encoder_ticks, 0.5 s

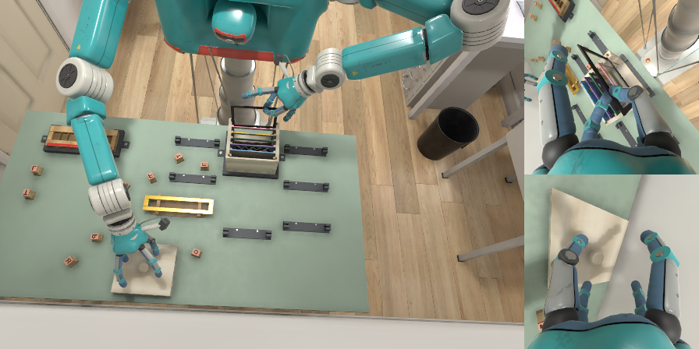R joints 62 25 -47 48 54 -52 54, 707 -192 85, 54 20 -81, 78 -48 41, 94, tips 0 -51 129, 58 0 127, 0 57 127, -58 0 127. L joints 104 66 -112 142 80 -21 96, 289 97 204, 1 -60 -80, -100 -1 0, 0, tips 0 4 122, 76 0 122, 0 -5 122, -76 0 122. Torso joints 503. Base. Camera 804 46 957, -39 6 -92, -5 100 8
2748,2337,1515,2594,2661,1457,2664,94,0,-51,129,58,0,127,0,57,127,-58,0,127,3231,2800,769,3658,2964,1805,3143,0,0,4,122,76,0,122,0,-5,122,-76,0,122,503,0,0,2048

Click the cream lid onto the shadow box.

2748,2337,1515,2594,2661,1457,2664,54,0,-33,127,33,0,127,0,33,127,-33,0,127,3231,2801,768,3658,2964,1805,3143,0,0,-15,108,76,0,122,0,22,99,-75,0,122,503,0,0,2048
